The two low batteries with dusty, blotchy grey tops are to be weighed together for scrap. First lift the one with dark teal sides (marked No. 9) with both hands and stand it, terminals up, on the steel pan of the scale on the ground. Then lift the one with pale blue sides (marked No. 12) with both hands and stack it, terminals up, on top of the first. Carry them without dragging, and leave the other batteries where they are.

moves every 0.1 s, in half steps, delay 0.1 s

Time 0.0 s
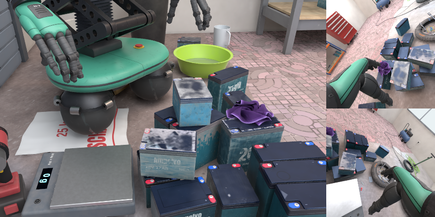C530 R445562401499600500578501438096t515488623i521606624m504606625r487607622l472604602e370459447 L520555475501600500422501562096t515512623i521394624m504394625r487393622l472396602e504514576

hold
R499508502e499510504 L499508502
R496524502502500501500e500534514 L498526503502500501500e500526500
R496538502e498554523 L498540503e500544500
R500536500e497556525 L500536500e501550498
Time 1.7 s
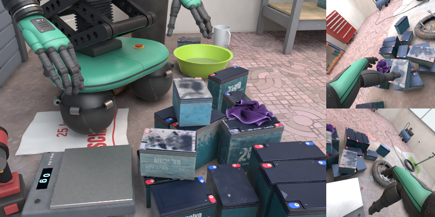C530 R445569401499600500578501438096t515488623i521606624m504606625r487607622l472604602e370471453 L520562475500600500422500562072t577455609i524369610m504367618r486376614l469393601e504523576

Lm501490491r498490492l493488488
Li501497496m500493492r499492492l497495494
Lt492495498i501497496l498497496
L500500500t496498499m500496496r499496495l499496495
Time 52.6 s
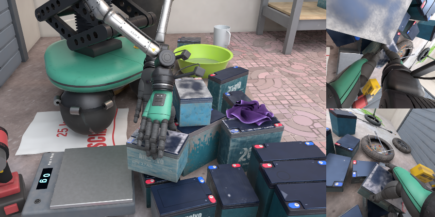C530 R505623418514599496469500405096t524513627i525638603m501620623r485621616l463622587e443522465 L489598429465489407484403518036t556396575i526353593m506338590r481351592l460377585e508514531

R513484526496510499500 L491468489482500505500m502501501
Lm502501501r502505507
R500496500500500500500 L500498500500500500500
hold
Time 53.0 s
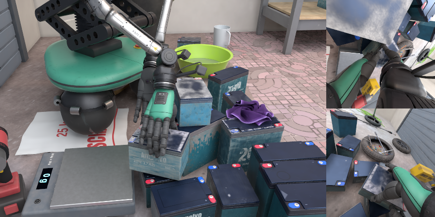C530 R506622419514599495469500405096t521513627i525638603m502621623r486622615l463622587e444522466 L489597429466489407484403517037t556396575i526351590m506338589r480350591l460377585e508514531

Li500503503r502503503
R503494507 L496488502m501498497r501501501
Li500501500r500501501
Lm501499499
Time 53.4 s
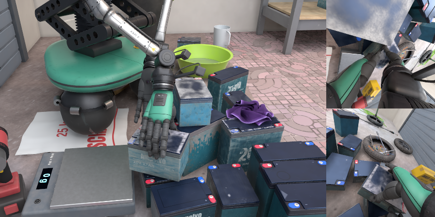C530 R506623418515599497471501404096t524512626i525638603m500619623r484619616l463622587e443522465 L489599429466492406484402514034t556396575i527355595m508340593r482353595l460377585e508514531

R505492506 L495488497493500500500i500501501m501500500
R507490505497504500500 L493486493493498500500
R508488506 L491484489490496500500m501500500r501503504
R511484505497502500500 L488482486490496500500
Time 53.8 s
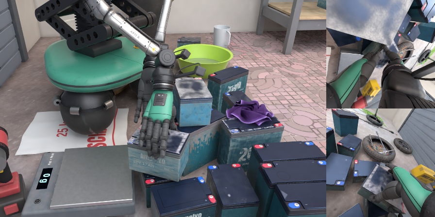C530 R506623418514599497471501404096t524512626i525638603m500619623r483619616l463622587e443522465 L489598429466491406483403515035t556396575i526354593m508338590r481351592l460377585e508514531

R511484508 L488480489488498499500m502500500
R511484512496506499500 L490480498486498500500r500505506
R510484517496508499500 L490480503i500502503
R511482520496510499500 L492480504483500500500
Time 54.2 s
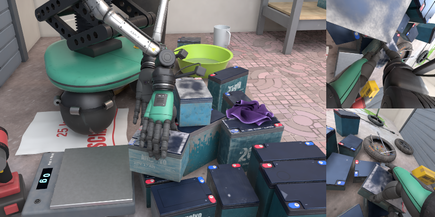C530 R506623418514599498473502404096t523512627i525638603m501619623r484620616l463622587e443522465 L488598428468490406481403516036t556396575i527353591m509337589r481351592l460377585e504513530

R511482520 L492478504483500500500
R511482520494512501500 L490478503481500499500
R511482520 L492476501483498500500r500504506
R512482518 L492470494i500504506m502500499r501504506
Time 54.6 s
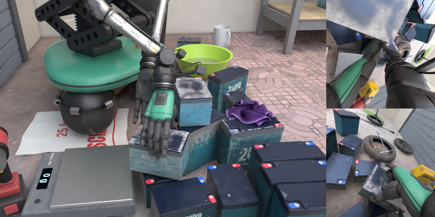C530 R507622419514599497471501404096t521512627i525638603m502620623r485621616l463622587e443522466 L488598430469488406479404519037t556396575i527352591m509337588r481351592l460377585e503514530

R512482518496510502500 L494468491483500503500
R512482518 L494466488482500505500i500505507
R513482519 L492462487480500503500m502500499
R513480519497512500500 L490460486
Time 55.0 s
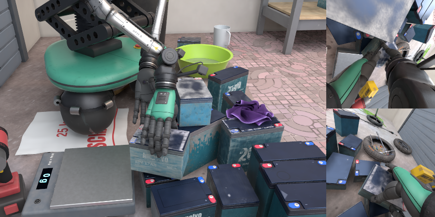C530 R507622420513599497471501404096t519512626i525638603m503620623r486622615l463622587e444522466 L488598430469487406479404520037t556396575i527351590m510337588r481350591l460377585e503514531

L490460486479500502500
Lm502500500
R511482520 Lm502500500
Lm502500500
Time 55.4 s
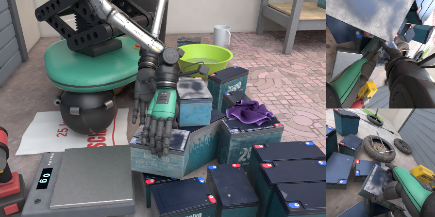C530 R508622420513599497471501404096t517512626i525638603m503621623r486623615l463622587e445522466 L487597429471487405479404520038t556396575i526350588m510336586r481349589l460377585e503514531

Lm502500500
R508480516 L492462490482502502500
R508476516499514502500 L492456487483504503500m502500500
R508474513 L495452487485504504500r502507509
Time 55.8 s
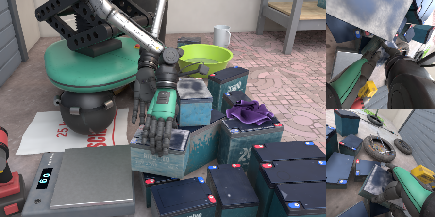C530 R508622420513599497471501404096t517512626i525638603m503621623r486623615l463622587e445522466 L487597429471488405479404519039t556396575i526349587m511335584r480348588l460377585e503514531

R510470510499514502500 L496450485485504504500m502500500
R511466505 L494450481486504502500
R512466504498512503500 L492452480487504501500m502501501
R511468505496512502500 L491454481m502501501
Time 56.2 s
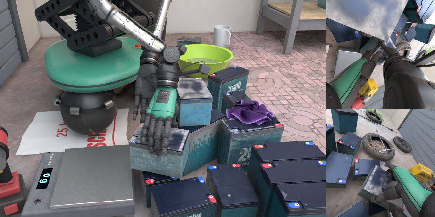C530 R507621420512599500469504405096t518512626i525638603m502620623r485622615l463622587e444522466 L488594428469490406481403517041t556396575i525348585m512334581r479346584l460377585e509517538

L492460484484502501500m502500500
R511472508
hold
hold
R511476505496508502500 L492476490486500502500m501500500
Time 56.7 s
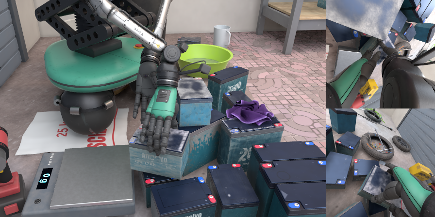C530 R507621420511599500467504406096t518512626i525638603m503620623r484622615l463622587e444522466 L489593428468490406481403516040t556396575i525349586m513334581r480346585l460377585e509518539

R509480501497506500500 L496488495490500500500m502500499
R507486497498504499500 L500500500493502500500
R503490495500504500500 L502510504496502499500i501506508r502507509
R502490494 L504514508496500499500i499502503r500504505
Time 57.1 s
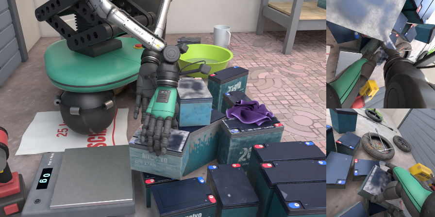C530 R507621419512599501468505405096t519512627i525638603m502620623r484621616l463622587e444521466 L489595428468492406481403515038t556396575i527352591m515335583r481350590l460377585e509517538

R501490496499504502500 L504518512494500501500i499502502r500502504
R501488498 Lr500501502
R502488501498508499500t500530498r500487505 L497494500493502503500
R502488504500510497500t498531498 L493486493493502503500
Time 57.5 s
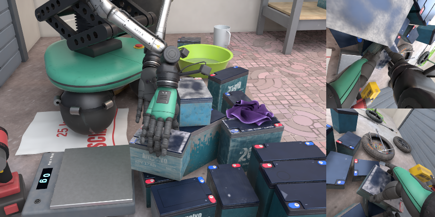C530 R507621419510599501469504405096t523511626i525638603m501618624r483618617l463622587e445521465 L490599430468492406480403515036t556396575i527356596m515335584r482353595l460377585e508515534

R503486507r501487505 L489480488492502501500
R505486511501508498500t498530497 L487476484490502503500r499502502
R505486513501510498500 L486470485489502505500
R507486515500510500500 L486466485487502505500
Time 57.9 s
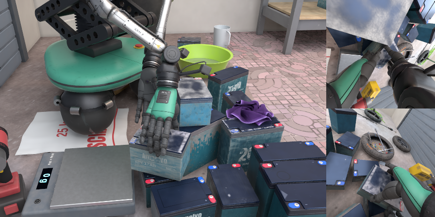C530 R507621419511599501467504406096t521512627i525638603m503620624r484620616l463622587e445521465 L489598429467492406481403516037t556396575i526355594m515335584r482352594l460377585e508515533

R507486517500510500500 L486464485485500504500i501504505r501504505
R509484519500510500500 L484460481482502505500
R509484521501512498500 L485458480482502505500i502506508
R509484521 L485456480482502505500i502505507r501505507
